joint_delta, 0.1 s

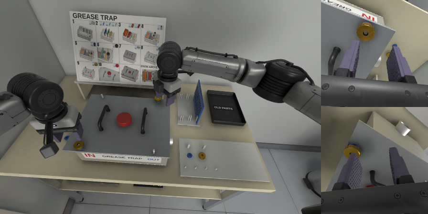R joints 81 -2 -82 73 79 -95 133, 526 114 210, -1 0 -100, -86 -51 1, 48. L joints 68 82 -72 118 85 -88 -145, 403 437 209, 0 1 -100, 2 100 1, 48. Torso joints 378. Base. Camera 129 223 615, 65 -15 -75, -17 -98 6

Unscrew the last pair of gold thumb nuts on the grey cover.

R497456509397479513680500 L488510490541494519392500 T502 B500500500
